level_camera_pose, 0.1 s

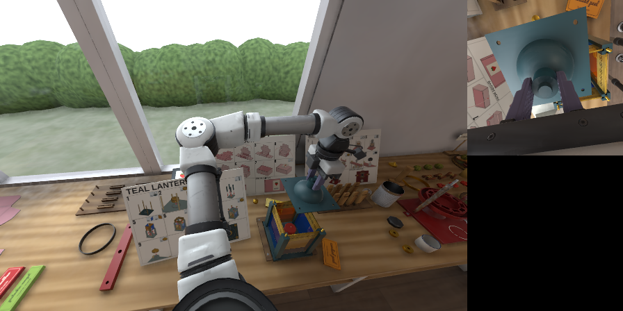R 272 405 357, -1 100 0, 11 0 -99, 33. Base. Head -7 39. Camera 674, 0 63 78, 100 0 0
R568601339499600500511500401033 B500500500 E500500

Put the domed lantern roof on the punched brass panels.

R567601338499600500511500401000 E499500
